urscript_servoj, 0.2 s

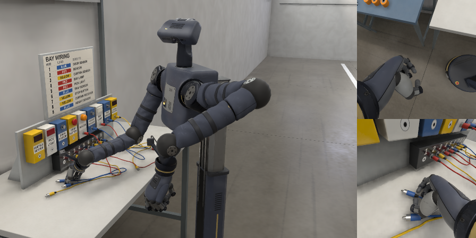R joints 24 5 -36 72 -27 -95 138, 572 -206 -3, 47 -7 -88, -16 -99 0, 7, tips 18 31 106, 18 63 108, 6 43 74, -10 40 66, -21 39 60. L joints 28 109 -53 110 104 -56 16, 310 491 209, -50 -21 -84, -84 -12 53, 10, tips 17 -29 107, 17 -65 108, 7 -43 74, -10 -40 66, -21 -39 59. Torso joints 831. Base. Camera 653 1450 803, -36 -89 -29, -93 37 2
servoj([0.4166, 0.0926, -0.6246, 1.2537, -0.4727, -1.6636, 2.4172]) # right
rq_move(236) # right
set_thumb([0.018, 0.031, 0.106]) # right
set_index([0.018, 0.063, 0.108]) # right
set_middle([0.006, 0.043, 0.074]) # right
set_ring([-0.010, 0.040, 0.066]) # right
set_little([-0.021, 0.039, 0.060]) # right
servoj([0.4893, 1.8967, -0.9242, 1.9273, 1.8217, -0.9768, 0.2739]) # left
rq_move(227) # left
set_thumb([0.017, -0.029, 0.107]) # left
set_index([0.017, -0.065, 0.108]) # left
set_middle([0.007, -0.043, 0.074]) # left
set_ring([-0.010, -0.040, 0.066]) # left
set_little([-0.021, -0.039, 0.059]) # left
set_torso([0.831])
set_base([0.000, 0.000, 0.0000])

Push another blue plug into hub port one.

servoj([0.4172, 0.0912, -0.6248, 1.2472, -0.4719, -1.6606, 2.4192]) # right
rq_move(250) # right
set_thumb([0.017, 0.034, 0.106]) # right
set_index([0.018, 0.058, 0.108]) # right
set_little([-0.021, 0.039, 0.059]) # right
servoj([0.4890, 1.8953, -0.9223, 1.9266, 1.8210, -0.9787, 0.2750]) # left
set_thumb([0.017, -0.028, 0.106]) # left
set_middle([0.007, -0.044, 0.073]) # left
set_little([-0.021, -0.040, 0.059]) # left
set_base([0.000, 0.000, 0.0001])
